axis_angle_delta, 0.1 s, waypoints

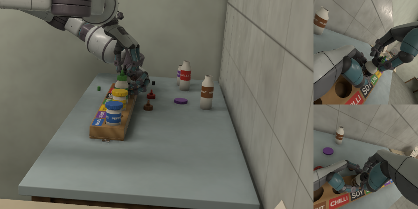R 605 272 152, -1 0 -100, 88 -48 -1, 42, tips 22 27 153, 33 89 155, 9 89 155. L 604 278 80, -34 -89 -30, -93 36 0, 41, tips 21 -28 153, 34 -89 154, 9 -89 154. Base. Camera 1040 -1432 554, -17 94 -29, 98 20 7

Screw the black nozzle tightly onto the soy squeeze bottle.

right position: -0.1 0.1 0.2; rotation: 0.01 0.00 1.00 49.8; gripper: 4.2; thumb: 0.0 0.0 0.0; middle: 0.0 0.1 0.0
left position: 0.0 0.0 0.0; gripper: 2.6; thumb: 0.1 -2.5 -0.7; index: -0.2 1.2 -0.2; middle: -0.1 1.3 -0.4
base: 0.0 0.0 0.0
